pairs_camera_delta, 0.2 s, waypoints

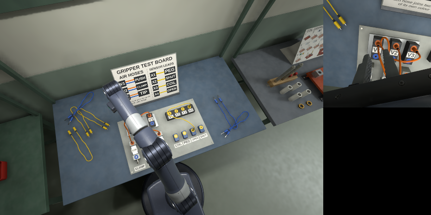R -225 8 915, -3 39 92, 70 -65 30, 25. Base. Camera 1086, 3 -39 -92

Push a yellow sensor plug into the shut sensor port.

position x=-27 y=+12 z=-6 rotation rx=+0.5 ry=-5.9 rz=-14.3 | base forward=+0 left=+0 turn_left=+0.0
